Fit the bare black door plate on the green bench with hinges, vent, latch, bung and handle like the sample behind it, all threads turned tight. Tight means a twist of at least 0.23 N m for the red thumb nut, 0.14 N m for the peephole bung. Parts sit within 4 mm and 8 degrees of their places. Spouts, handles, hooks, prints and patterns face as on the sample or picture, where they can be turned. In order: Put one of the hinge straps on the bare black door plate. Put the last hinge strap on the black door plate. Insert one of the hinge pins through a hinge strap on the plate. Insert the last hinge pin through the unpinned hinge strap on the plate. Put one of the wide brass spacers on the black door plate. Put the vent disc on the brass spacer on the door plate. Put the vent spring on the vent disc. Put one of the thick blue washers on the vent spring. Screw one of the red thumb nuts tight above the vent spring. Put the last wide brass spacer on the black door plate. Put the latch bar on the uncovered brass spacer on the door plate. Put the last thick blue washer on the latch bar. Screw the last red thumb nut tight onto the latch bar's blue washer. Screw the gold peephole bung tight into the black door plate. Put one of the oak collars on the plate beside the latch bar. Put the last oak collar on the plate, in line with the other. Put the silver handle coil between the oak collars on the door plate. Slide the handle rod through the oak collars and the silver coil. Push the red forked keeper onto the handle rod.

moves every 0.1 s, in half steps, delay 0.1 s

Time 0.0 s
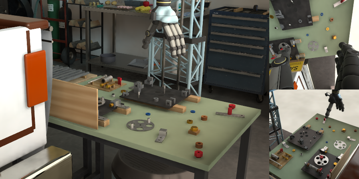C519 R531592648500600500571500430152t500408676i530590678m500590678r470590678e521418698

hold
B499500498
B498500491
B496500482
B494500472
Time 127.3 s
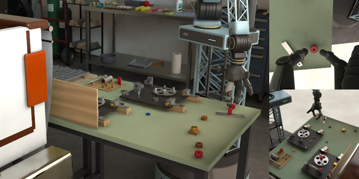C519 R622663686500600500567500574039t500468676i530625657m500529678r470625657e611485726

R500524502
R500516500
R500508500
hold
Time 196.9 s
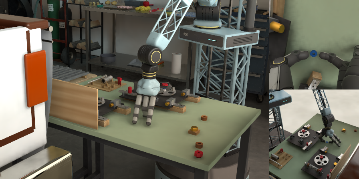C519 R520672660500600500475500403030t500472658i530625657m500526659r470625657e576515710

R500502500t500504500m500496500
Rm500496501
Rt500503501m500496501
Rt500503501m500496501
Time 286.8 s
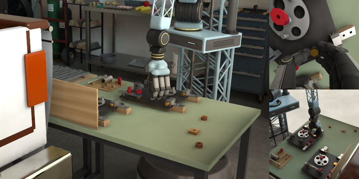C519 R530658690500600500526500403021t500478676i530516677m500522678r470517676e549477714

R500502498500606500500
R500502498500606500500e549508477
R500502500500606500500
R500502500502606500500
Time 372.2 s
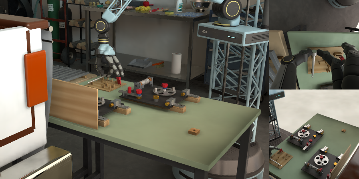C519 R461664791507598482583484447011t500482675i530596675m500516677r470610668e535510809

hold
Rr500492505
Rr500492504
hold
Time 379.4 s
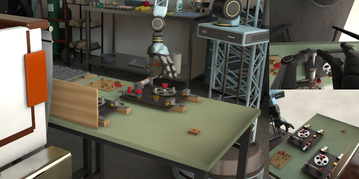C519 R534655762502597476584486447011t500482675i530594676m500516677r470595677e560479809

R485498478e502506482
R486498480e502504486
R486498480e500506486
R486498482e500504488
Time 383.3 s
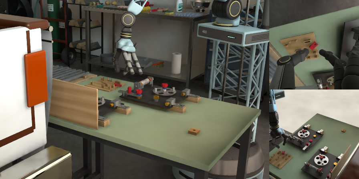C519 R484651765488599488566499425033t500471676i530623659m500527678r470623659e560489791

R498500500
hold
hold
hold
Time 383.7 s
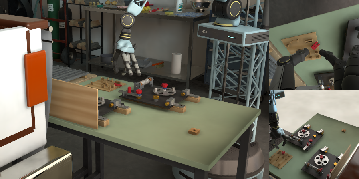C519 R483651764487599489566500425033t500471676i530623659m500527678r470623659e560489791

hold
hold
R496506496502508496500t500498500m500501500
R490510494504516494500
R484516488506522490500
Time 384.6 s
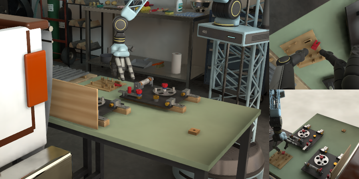C519 R479657761497600498545500411036t500469676i530623659m500528678r470623659e559502775

R490534496502512494500
R496534498500506498500
R500530500
R498522500
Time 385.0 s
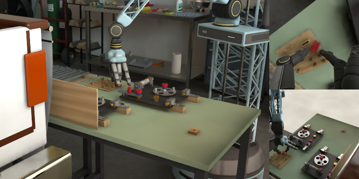C519 R478664760500600500540500408036t500469676i530623659m500528678r470623659e556509773

R500514500
R500506500500500500500
hold
hold
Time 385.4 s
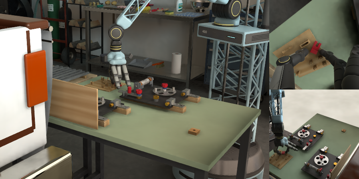C519 R477666760500600500540500408036t500469676i530623659m500528678r470623659e555510773

Rt500502500i500502498m500498500r500502498
Rt500505500m500495500
hold
Rt500505500m500495500
Rt500505500m500494500
Rt500505500
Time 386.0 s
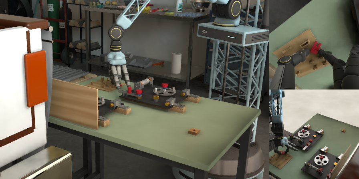C519 R477666760500600500540500408027t500473676i530622660m500523678r470622660e555510773

Rt500501500m500498500
Rt500503499i500502498m500494498r500502498
Rt500506498i500498501m500490496r500498501
Rt500508497i500494505m500488495r500494505
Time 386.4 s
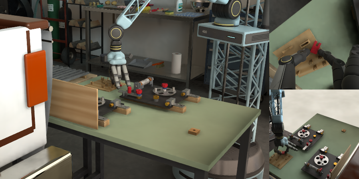C519 R477666760500600500540500408023t500475676i530620661m500521678r470620661e555510773

Ri500492506r500492506
Rt500509497i500494505m500488496r500494505
Ri500496503r500496503
Ri500498501r500498501
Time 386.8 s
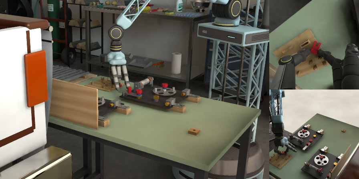C519 R477666760500600500540500408022t500475676i530609670m500521678r470609670e555510773

Ri500498501r500498501
hold
R500496500t500508498i500496502r500496502
R500490500i500495503r500495503
R496482502500502500500
R490474502t500505498i500495503m500492497r500495503
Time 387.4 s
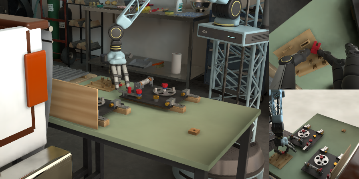C519 R477664760500600500539500408022t500475676i530604672m500521678r470604672e556509773

R480466502500504500500t500503499i500499500m500495499r500499500
R470464501500508500500i500502498r500502498
R458468503500510500500t500504499e496508498
R448478501500510500500
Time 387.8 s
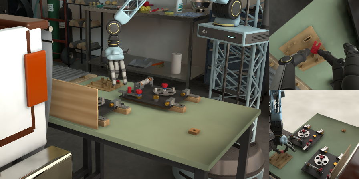C519 R472657761500600500535500406023t500475676i530603672m500521678r470603672e556508774

R444490501500508500500
R442502503500508500500i500502499r500502499
R444514503500510500500
R452526503500510500500
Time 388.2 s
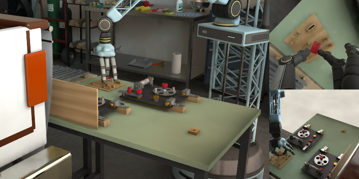C519 R460656761501600500529500404023t500475676i530606671m500522678r470606671e550517775

R462532503500508502500m500493498
R472534503500506502500
R484530502
R494524500498502500500
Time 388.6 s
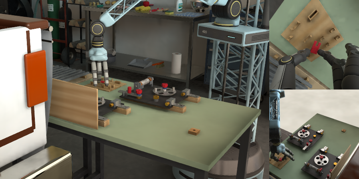C519 R452663761501600500523500403023t500475676i530606670m500521678r470606670e544526775

R498514498m500494498
R500508500500500502500t500503499m500495498
R500504500t500501500m500498500
Rt500499500m500501500
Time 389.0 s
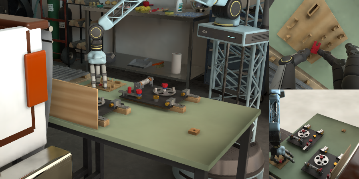C519 R452666761500600500523500403023t500475676i530606670m500521678r470606670e544527775

hold
Rt500499500m500501500
Rt500498500m500501500
Rt500496500m500504500
Rt500494500i500506496m500507500r500506496
Rt500494500i500512492m500507500r500512492
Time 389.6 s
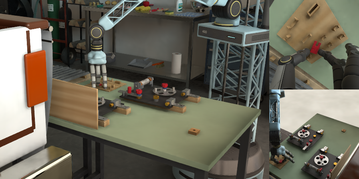C519 R452666761500600500523500403028t500473676i530607670m500524678r470607670e544527775

Rt500494500i500514490m500506500r500514490
Ri500511491r500511491
Rt500499500i500508493m500501500r500508493
Rt500503499i500504497m500496499r500504497
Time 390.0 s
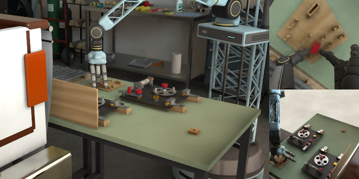C519 R452666761500600500523500403039t500467676i530621660m500529678r470621660e544527775

Rt500507499i500497503m500491498r500497503
Rt500509498i500493506m500487497r500493506
Ri500493506r500493506
R500494500t500498501i500504496m500506502r500504496
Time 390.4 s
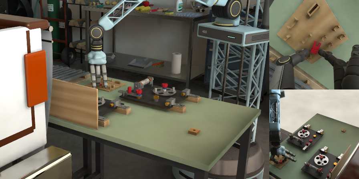C519 R452666761500600500523500403024t500473675i530619662m500521676r470619662e544527775

R500488500500502498500m500509503
R498482500500506494500t500496502m500509503
R498482500500512488500t500498501m500503501e492514502
R496486502500516482500e484530506
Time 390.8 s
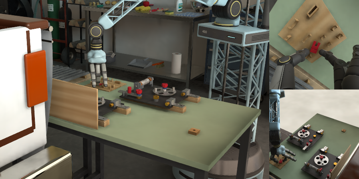C519 R452663761503600500520499402035t500470676i530624657m500529679r470624657e543527776

R496490502500520480500m500499499
R494490502499522478500
R494490502497522476500
R494490502497522478500
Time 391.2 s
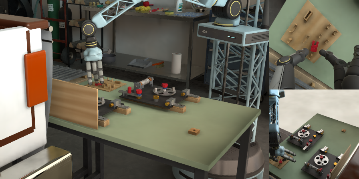C519 R451661761518598498504497400034t500470676i530624657m500528678r470624657e537536780

R496492502497522478500
R498494502494518482500
R498496502494512488500
R500498502498506492500
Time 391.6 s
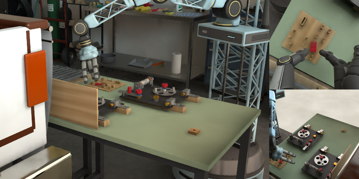C519 R451659762532595492489495401034t500470676i530624657m500528678r470624657e532543786

hold
hold
hold
hold
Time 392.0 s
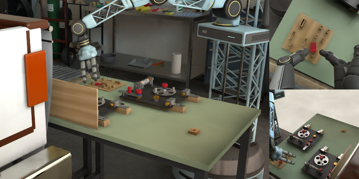C519 R451659762534594491487495401034t500470676i530624657m500528678r470624657e531545787

B501500500
R504500502 B502500500
R508500506 B504500500
R510498508 B506500500
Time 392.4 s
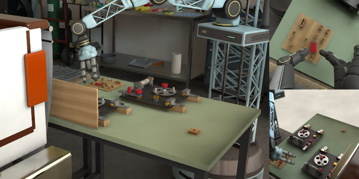C519 R451659762534594491487495401034t500470676i530624657m500528678r470624657e531543786

R512498508 B508500500
R516500510 B509500500
R518502512 B511500500
R520500514 B512500500
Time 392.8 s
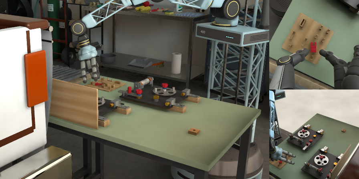C519 R451659762534594491487495401034t500470676i530624657m500528678r470624657e529539784

R520500516 B513500500
R524500517 B514500500
R524498517 B515500500
R524498519500500500500e512474494 B515500500
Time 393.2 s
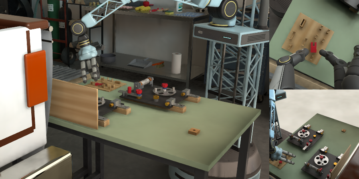C519 R451659762534594491487495401034t500470676i530624657m500528678r470624657e526533780

R526498521e512476494 B516500500
R526498519 B516500500
R526502519 B516500500
R526500521 B516500500
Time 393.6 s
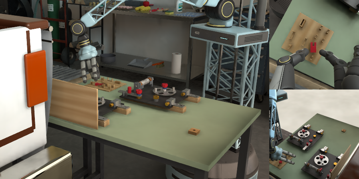C519 R451659762534594491487495401034t500470676i530624657m500528678r470624657e523527775

R526498521 B516500500
R524500519 B516500500
R524500517 B515500500
R522500517 B514500500
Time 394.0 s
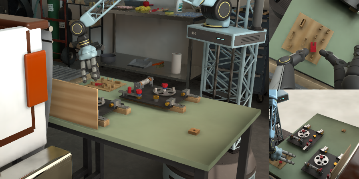C519 R451659762534594491487495401034t500470676i530624657m500528678r470624657e519522771

R520498514 B513500500
R518498514 B512500500
R518500512e508488496 B510500500
R516500510e506492494 B508500500
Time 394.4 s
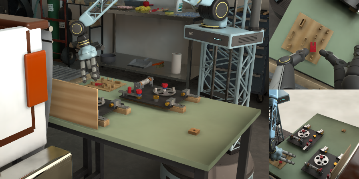C519 R451659762534594491487495401034t500470676i530624657m500528678r470624657e517519768

R512500508 B507500500
R508500508 B506500500
R506500504 B504500500
R504498502 B502500500
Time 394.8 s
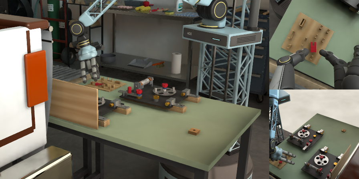C519 R451659762534594491487495401034t500470676i530624657m500528678r470624657e515518767

hold
hold
hold
R500500500498500492500
R498502500498500484500
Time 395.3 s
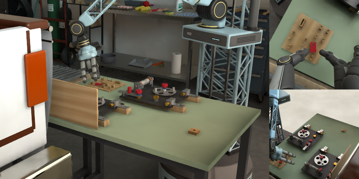C519 R451659761534593491487495401034t500470676i530624657m500528678r470624657e514519767

R494506500497498476500
R496508500495498470500
R496508500495498466500
R494506502495498464500
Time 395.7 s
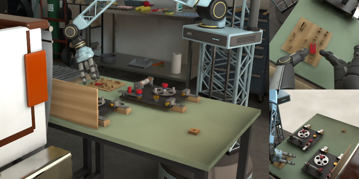C519 R450660761551585489488495401034t500470676i530624657m500528678r470624657e506532772

R496508500495500466500
R496508502497500468500
R498506500497498472500
R498504500497500478500
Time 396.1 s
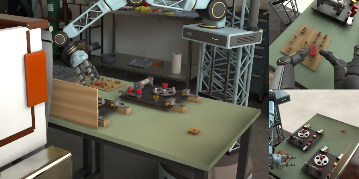C519 R450661762570570488488495401034t500470676i530624657m500528678r470624657e498552780

R500502500
R502502502498500496500
hold
R500500500
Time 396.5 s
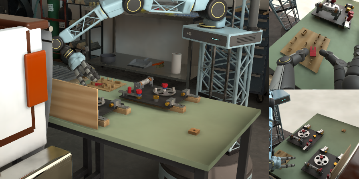C519 R450661762576564487488495401034t500470676i530624657m500528678r470624657e497557782

hold
hold
hold
R500508500500504500500
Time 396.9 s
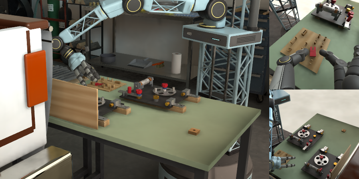C519 R450661762576564487488495401034t500470676i530624657m500528678r470624657e497557782

R498518502500506500500
R498524504500506498500
R498524504500506500500
R498518502
